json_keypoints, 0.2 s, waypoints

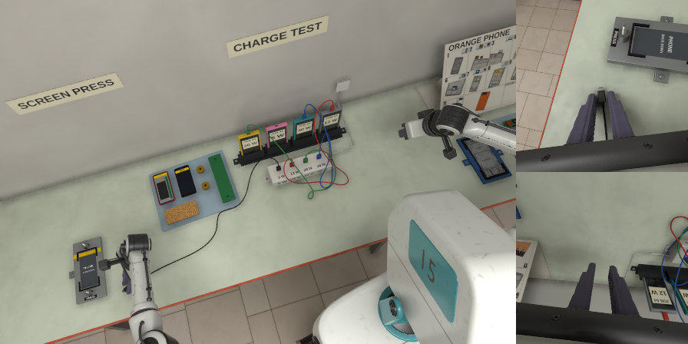R 490 -403 191, 42 -11 -90, 25 97 0, 24. L 499 594 16, -7 48 -87, 99 15 0, 21. Base. Camera 105 226 1215, 42 -13 -90, -44 -90 -7
{"right": {"points": [438.8, -390.2, 299.2, 484.2, -424.6, 191.3, 495.1, -382.3, 191.2]}, "left": {"points": [507.8, 536.4, 121.2, 519.1, 597.2, 16.4, 478.9, 591.0, 16.3]}, "base": [0.0, 0.0, 0.000]}

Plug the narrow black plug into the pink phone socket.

{"right": {"points": [438.9, -390.0, 299.2, 484.2, -424.4, 191.3, 495.1, -382.1, 191.2]}, "left": {"points": [507.2, 537.0, 118.8, 518.6, 597.9, 14.0, 478.4, 591.7, 13.9]}, "base": [-0.1, 0.0, 0.000]}
